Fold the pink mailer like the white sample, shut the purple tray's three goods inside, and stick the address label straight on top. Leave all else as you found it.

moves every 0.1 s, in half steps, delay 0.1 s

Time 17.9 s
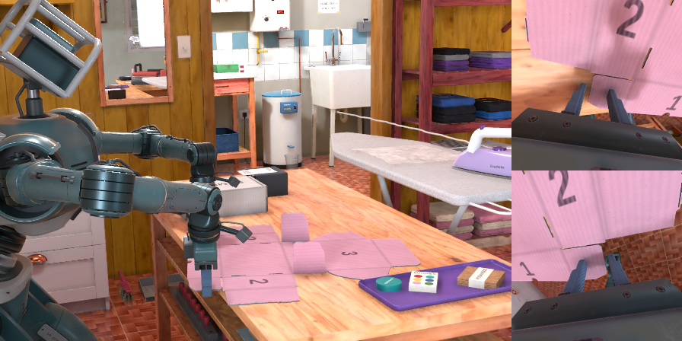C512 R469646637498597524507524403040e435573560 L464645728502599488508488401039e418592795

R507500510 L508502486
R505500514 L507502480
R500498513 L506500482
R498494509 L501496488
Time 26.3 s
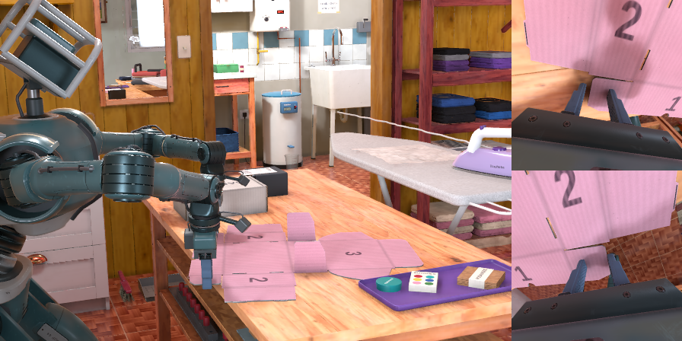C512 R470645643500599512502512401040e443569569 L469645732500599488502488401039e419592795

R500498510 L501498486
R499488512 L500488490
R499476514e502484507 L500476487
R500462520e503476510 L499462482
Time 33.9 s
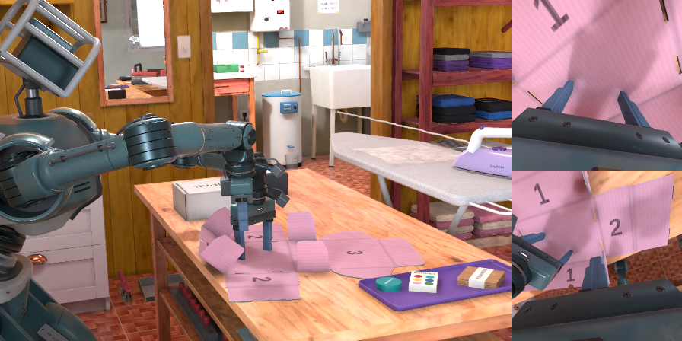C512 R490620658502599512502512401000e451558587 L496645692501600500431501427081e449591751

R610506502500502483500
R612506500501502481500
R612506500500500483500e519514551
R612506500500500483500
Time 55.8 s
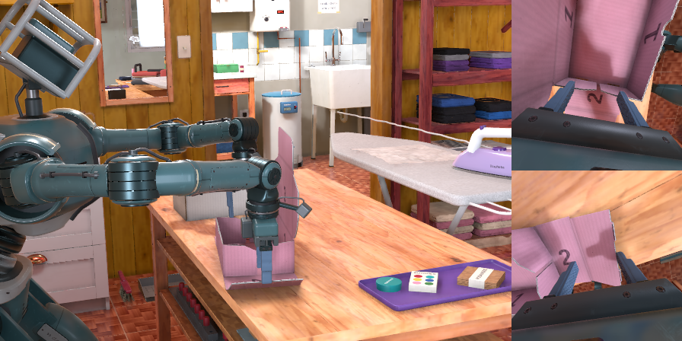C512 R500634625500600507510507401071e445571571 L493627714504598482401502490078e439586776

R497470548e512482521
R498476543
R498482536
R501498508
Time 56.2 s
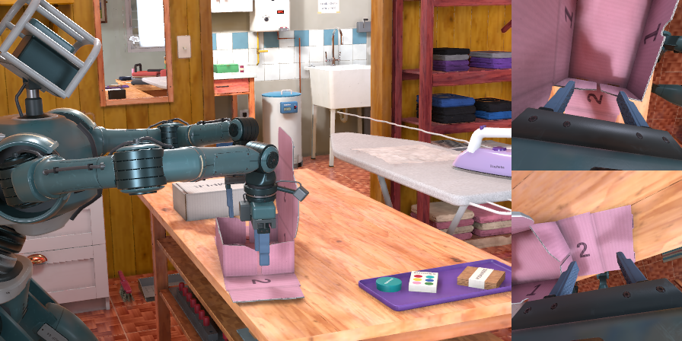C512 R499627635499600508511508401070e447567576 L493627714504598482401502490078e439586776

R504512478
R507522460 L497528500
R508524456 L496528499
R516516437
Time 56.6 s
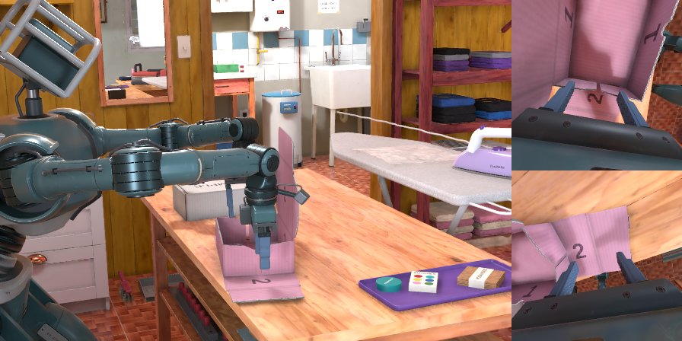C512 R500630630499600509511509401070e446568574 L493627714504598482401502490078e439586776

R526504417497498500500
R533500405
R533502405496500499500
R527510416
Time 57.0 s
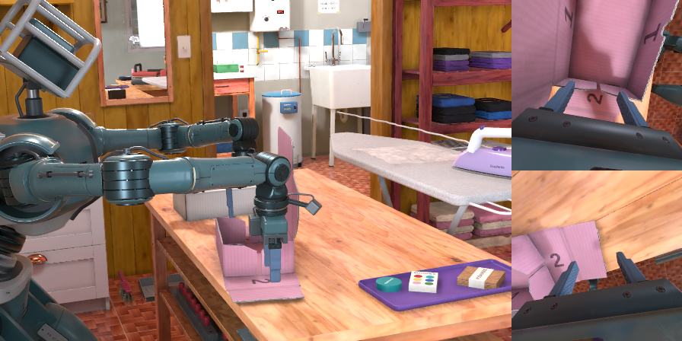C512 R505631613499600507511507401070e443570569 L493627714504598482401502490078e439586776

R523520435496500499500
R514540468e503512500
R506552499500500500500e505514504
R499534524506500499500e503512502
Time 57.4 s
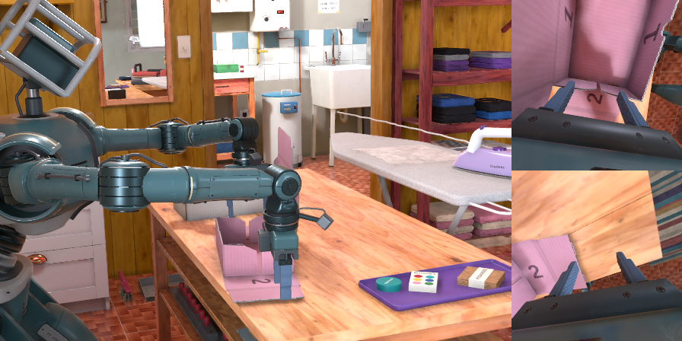C512 R509635602500600505511505401070e442572567 L493627714504598482401502490078e439586776

R498502536512502497500e498506496
R499478542520502493500e488500486
R500470537526502489500e481500479
R501468538526502485500e475502474
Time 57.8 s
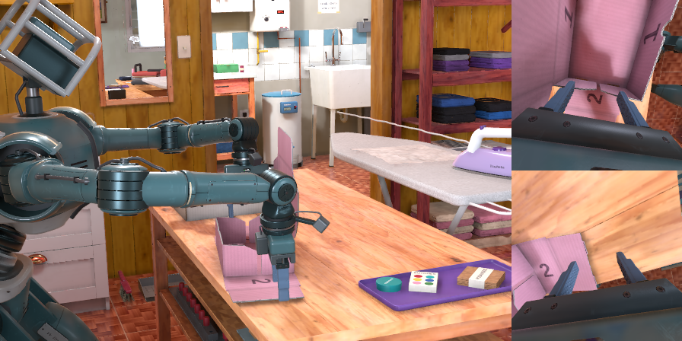C512 R508636609503599516511516402070e441574566 L493627714504598482401502490077e438586776

R502468541525504483500e472496474
R500466550521506481500e480498480
R500462557517508477500e480494483
R498462563511508476500 Le501502498
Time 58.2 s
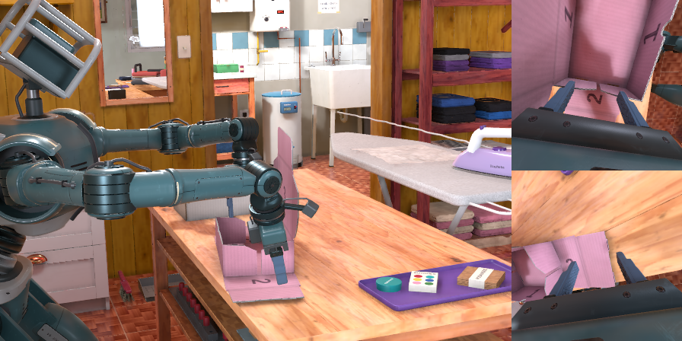C512 R508628619517593532511531405070e436574561 L493627714503598482401502490078e439586776

R498466566505508476500
R497470568502508477500
R493478570498506479500
R493484570492504484500
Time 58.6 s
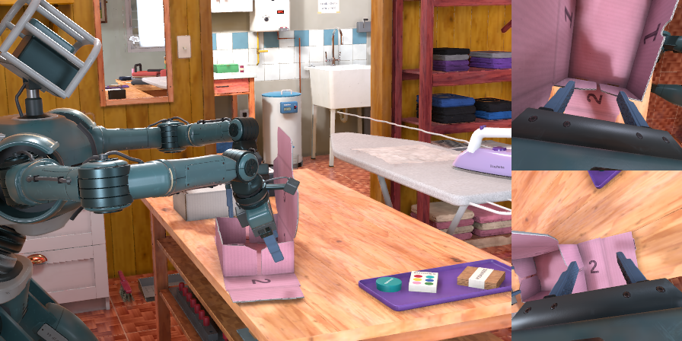C512 R507621632535588533511532406070e435571560 L493627714503598482401502490078e439585776

R495494571487504488500
R496504569483502490500
R494510568482502491500
R495520564479502495500
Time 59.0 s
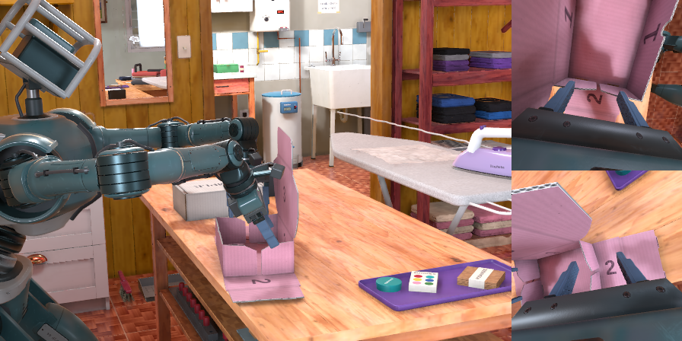C512 R506620645543587525511523403070e441567568 L493627714503598482401502490078e439585776

R497530555478500496500
R499540534477500498500
R499542514478500499500
R501542498486500499500
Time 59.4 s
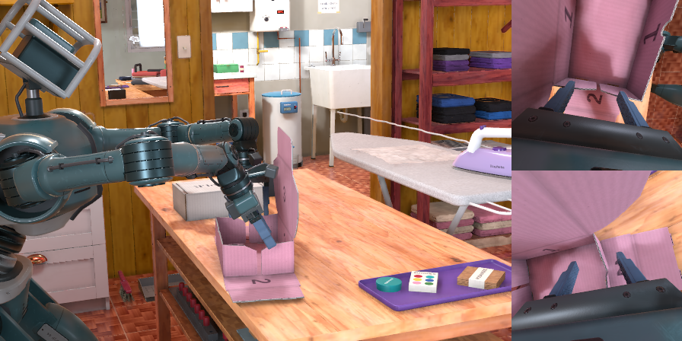C512 R504625656547588511511507401070e450565581 L493627714503598482401502490078e439585776

R503540490493500500500
R503526492
R502512497
hold
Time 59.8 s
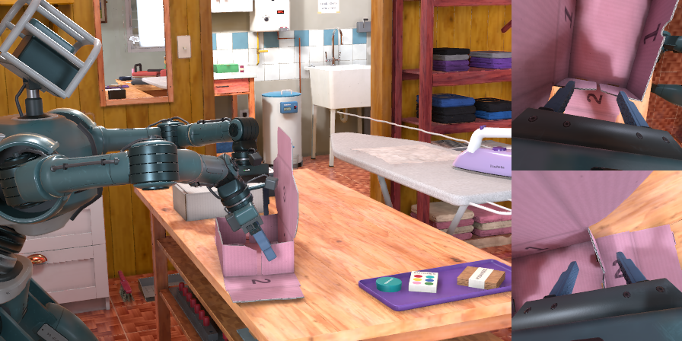C512 R504633655547588505511500401070e452567584 L493627714503598482401502490078e439585776

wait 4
R504500501
hold
hold
hold
R495466496 L497532498
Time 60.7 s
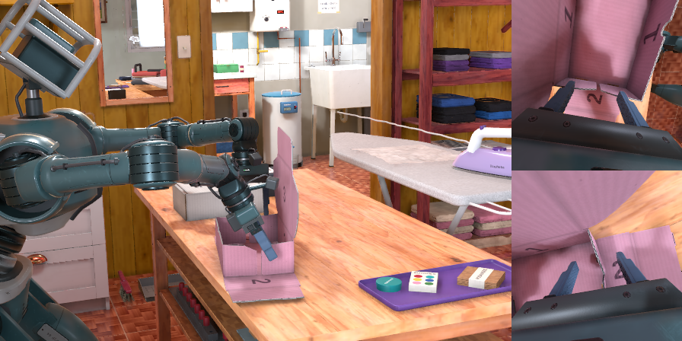C512 R505633655547588505511500401070e452567584 L493627714503598482401502490078e439585776

R492434487499500504500 L497534498
R492444457503498512500 L496536495
R493480428506498522500 L495538494
R495504412507498528500
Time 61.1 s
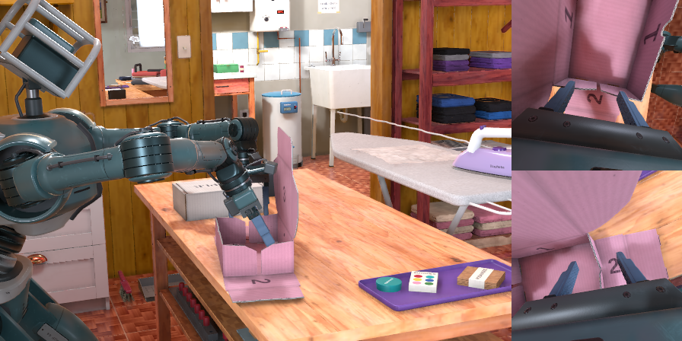C512 R503623651544590506511501401070e449563580 L493627714504598482401502490077e439585776

R496514415506498529500e467512451
R497526423505498531500e476514465
R498536432503498532500e485520477
R498544439505498534500e496524489
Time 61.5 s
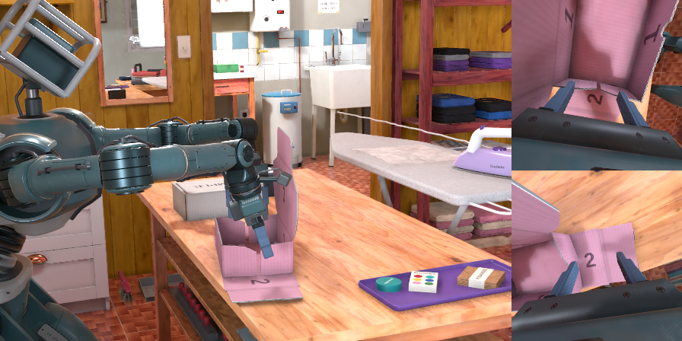C512 R502625634525596511512508401070e442566569 L492627713504598482401502490077e439585776

R499550444503498532500
R499552457503498527500
R500554473501498518500
R501546488
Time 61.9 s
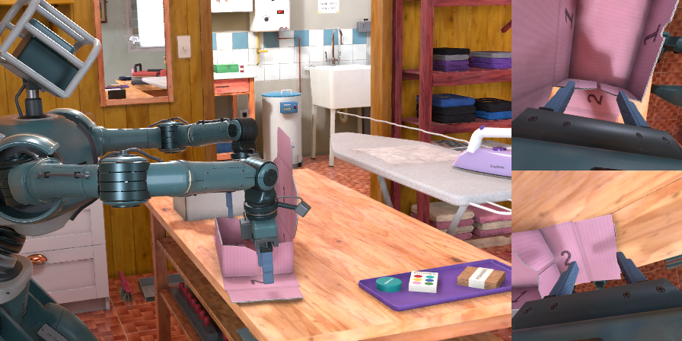C512 R501635622502599514511513402070e442571568 L492627713504598482401502490077e439586776

R502538497
R502532501
R502530501
R503518502
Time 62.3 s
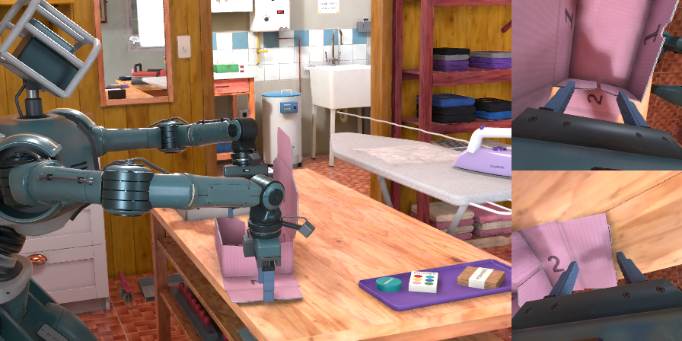C512 R501643620499599514511514402070e443575568 L492627713504598482401502490077e439586776

hold
hold
R498506506
R496504512
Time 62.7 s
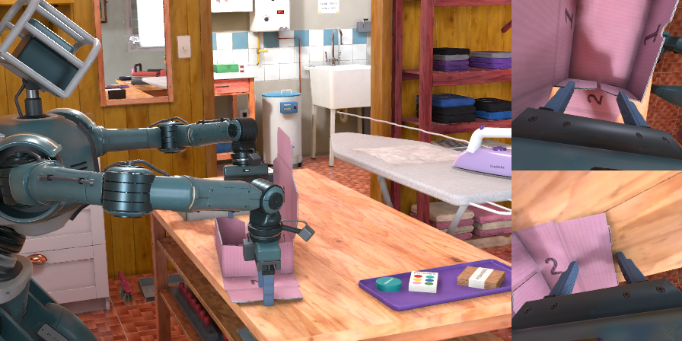C512 R501644620499599513511513402070e443576568 L492627713504598482401502490077e439586776

R495504516502500501500
R498504516
R500502513
hold
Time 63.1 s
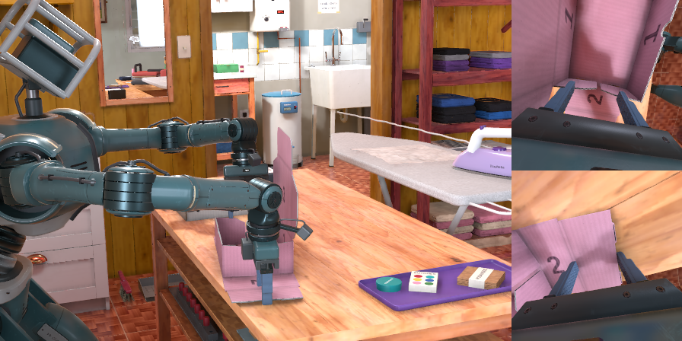C512 R500644622499599513511513401071e443575569 L492627713504598482401502490077e439586776

R500496513504500501500
R500490513506500502500
R502484511509500502500
R502482511 L497538500
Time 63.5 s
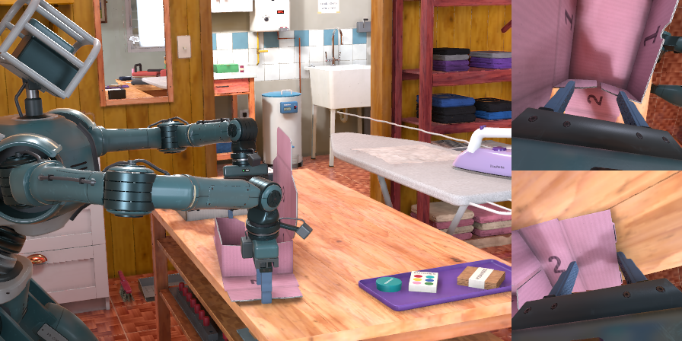C512 R500643623499599514511514401071e443575569 L492627713504598482401502490077e439586776

R502478514
R501474516504500501500
R500472520
R501470523
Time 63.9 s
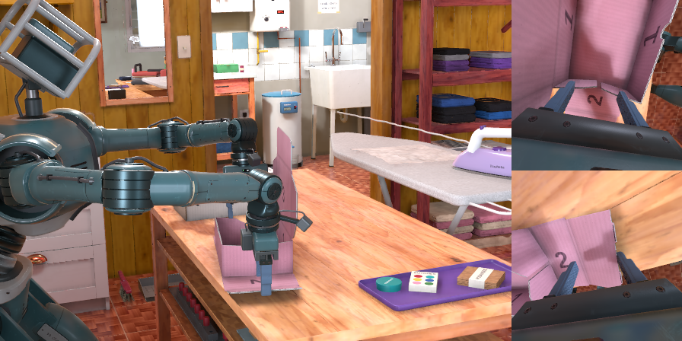C512 R500639624499599516510516402071e443574568 L492627713504598482401503490077e439586776

R501470528500498500500
R499470534498498499500e511476518
R499474539496500499500
R499478542494500501500
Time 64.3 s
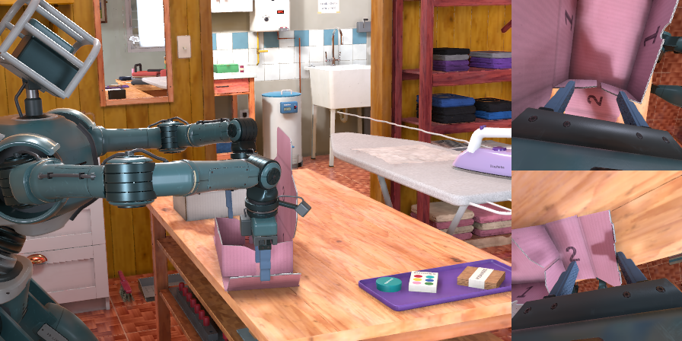C512 R500632628499599515511515402071e444570570 L492627713504598482401503490077e439586776

R500482544493500500500
R500486540493500500500
R500496513
R506508482
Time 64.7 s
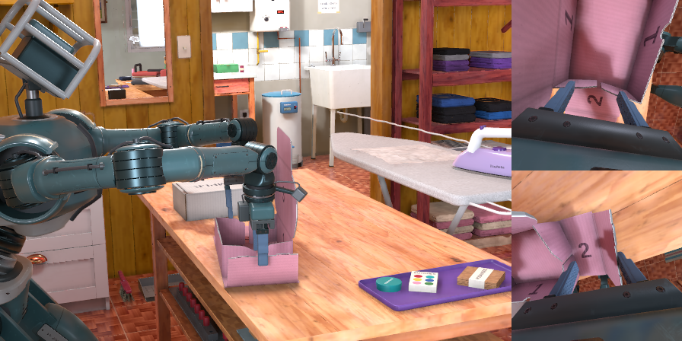C512 R499628635499600510511510401071e447567576 L492627713504598482401503490077e439586776

R505518466
R504520471500500500500
R505514484
hold
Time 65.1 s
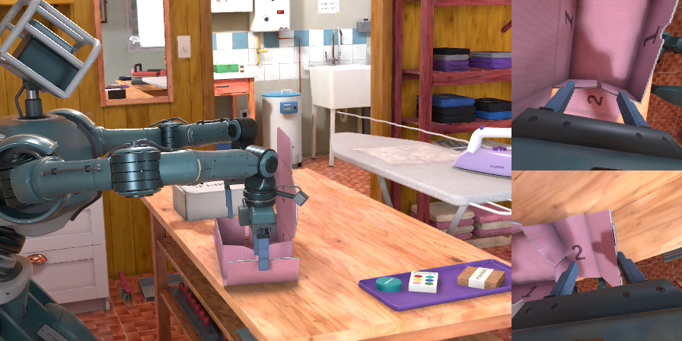C512 R499630631499600509511509401070e446568574 L492627713504598482401503490077e439586776

hold
hold
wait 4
R516498457497500500500
R530492413
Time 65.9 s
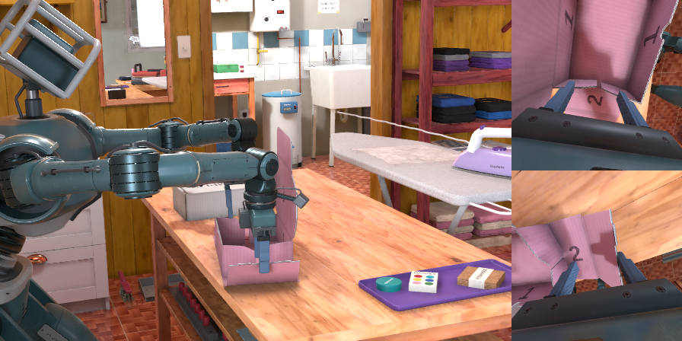C512 R499631630500600509511509401070e446568573 L492627713504598482401503490077e439586776

R536490390497500500500
R534494396497500500500
R528510419494500501500e490500487
R519530447
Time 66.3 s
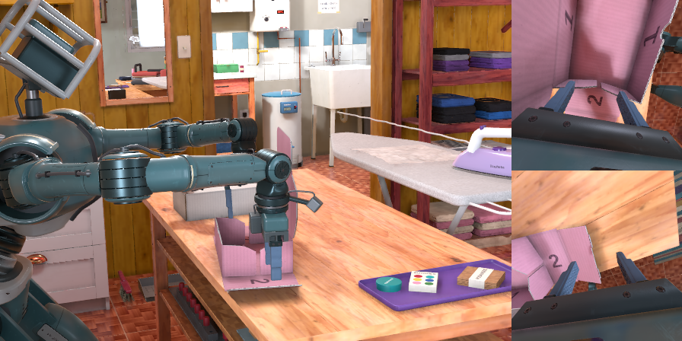C512 R506628610500600507511507401070e442569568 L492627713504598482401503490077e439586776

R511552478
R504564501500500500500
R501540523506500499500
R500506537512500497500
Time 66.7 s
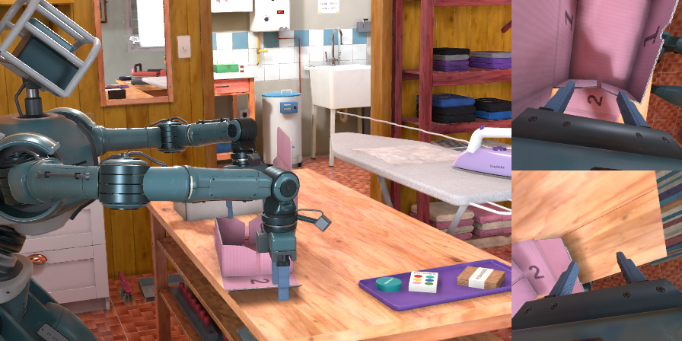C512 R508636603499600505511505401070e442572567 L492627713505598482401503490077e439585776

R500482547522500491500
R500474547526502489500 L498538499
R499470549528502486500
R499472552526502485500
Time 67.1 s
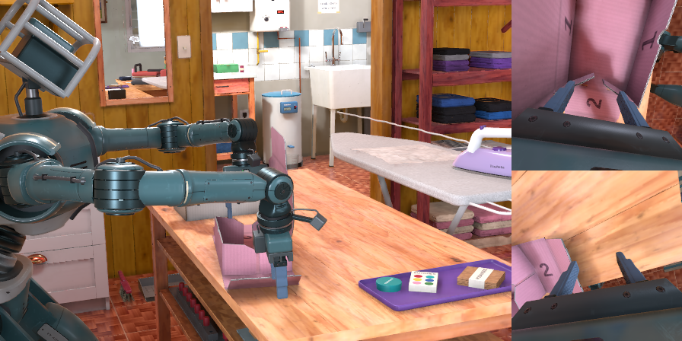C512 R508636609504599515510515402069e439573564 L492627713504598482401502490078e439585776

R500470557521504481500
R501464563517508477500
R502462568512508477500
R500464567507508478500e497480500
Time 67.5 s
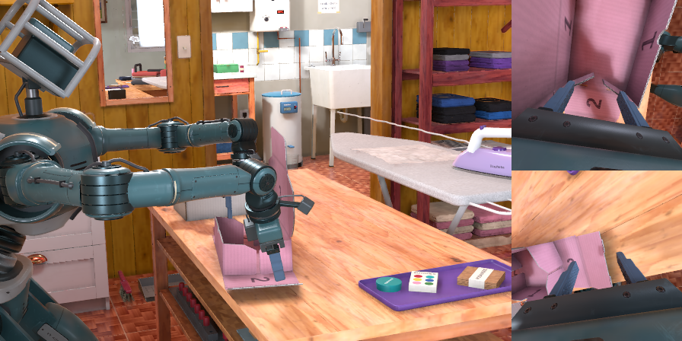C512 R507629619517593532510530405070e435573560 L492627713503598482401502490078e439585776

R497470568501506478500
R495476571497506478500
R495486571491506481500
R495496571487504488500
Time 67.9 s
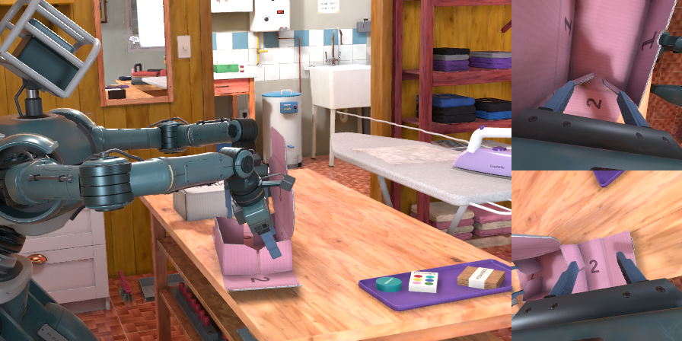C512 R506621635537587533511531406070e436570561 L492627713503598482401502490078e439586776

R497504568484502491500
R497512568483502493500
R496522562479500495500
R497532555477500498500
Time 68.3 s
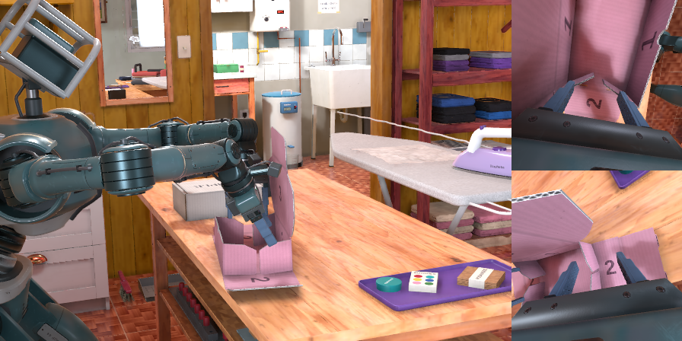C512 R504620650545586522511520403070e444566572 L492627713503598482401502490078e439586776

R499540534476500499500e535488563
R501544516478500499500
R504542498486500499500
R503542490493500500500
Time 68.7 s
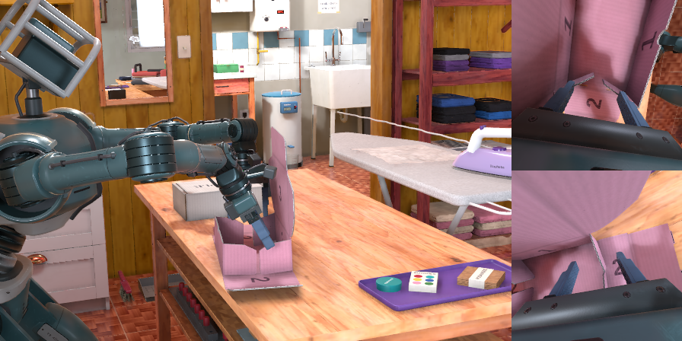C512 R503627658547588508511503401070e452564585 L492627713503598482401502490078e439585776

R504528491
hold
hold
hold
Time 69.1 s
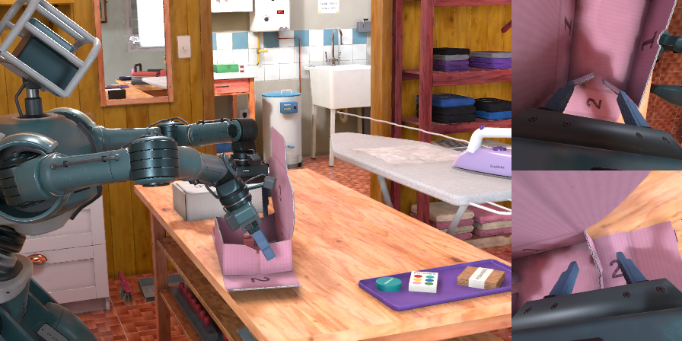C512 R504633657547588505511500401070e452566585 L492627713503598482401502490078e439585776

R489504522499500504500 L499536504
R475506544498498509500 L498536509
R468506553499498512500 L498534513
R472502549500498510500 L498534516
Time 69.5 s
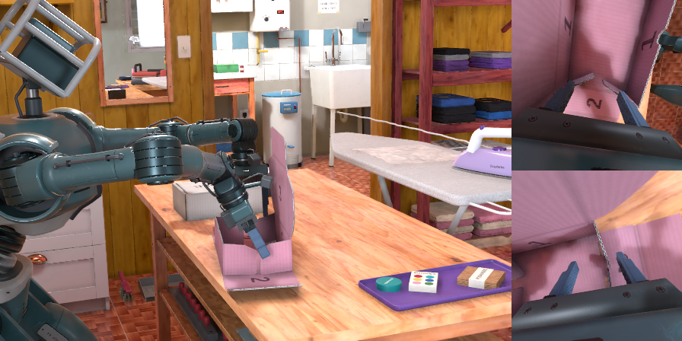C512 R500633662544590505512500401070e454566589 L492627713504598481401502490078e438586776

R483492523500498507500 L499534519
R498478493500500507500 L499534519
R510456463498500509500
R513446442498500513500 L498534509
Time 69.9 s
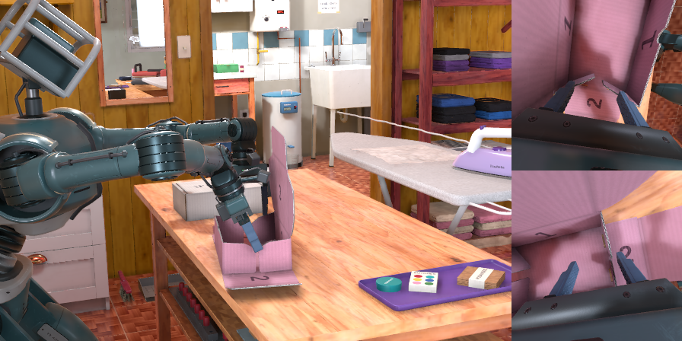C512 R497630664539592505512500401070e455564592 L492627715504598481401502490078e437586778

R517462423498500516500
R519488410500500517500
R521508401500500517500
R522514399499500519500
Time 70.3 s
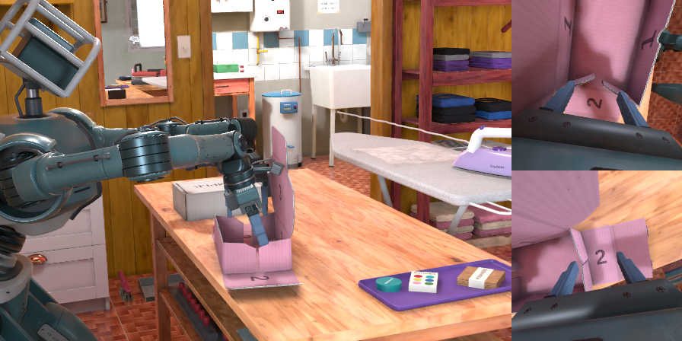C512 R500623650530595504512501401070e449562581 L492627716504598481400502490078e437586778

R522514399499500519500e474510458
R521512401498500516500
R521514401498500516500
R522518402497500518500
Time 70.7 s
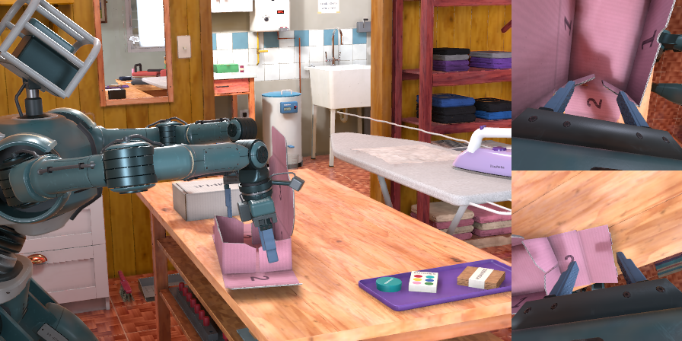C512 R504625626516599504513502401070e444565571 L492627716504598481401502490078e437586778

R521534408499500519500
R519550420497500518500
R514560443497500515500
R509560467497500510500
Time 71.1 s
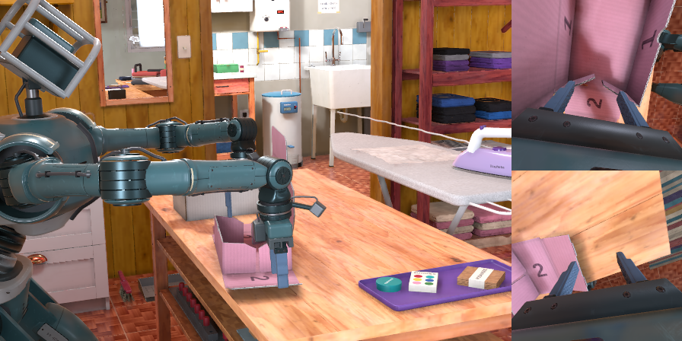C512 R509633608503600502512502401070e442570568 L492627716504598481400502490078e437586778

R504560488
R503554500
R502532504
R503512502
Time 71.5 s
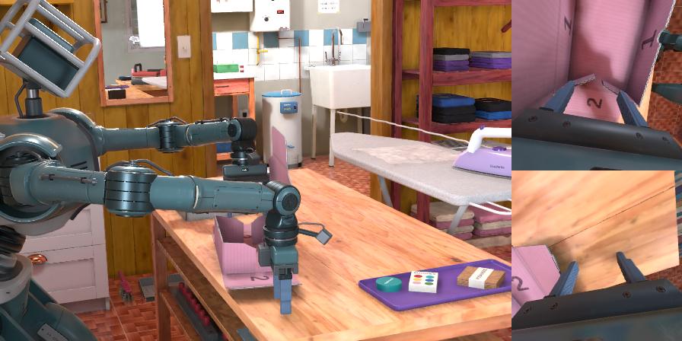C512 R509644605500600502512502401070e444575569 L492627716504598481401502490078e437586778

hold
hold
hold
R500498517e504494505 L498536503505500504506
R498494533502500501500e507490510 L497538500
